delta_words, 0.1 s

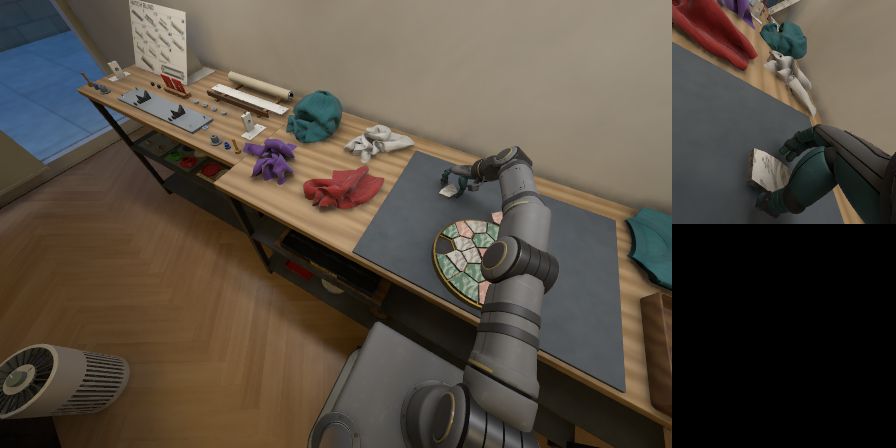R 380 601 560, 0 100 0, -39 0 92, 53, tips 13 6 104, 18 72 106, 3 72 105. Base. Camera 636, 0 82 57, 100 0 0

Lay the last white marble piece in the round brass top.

R right 1 down 6 close 7t500507500i500495500m500495500 B500500500
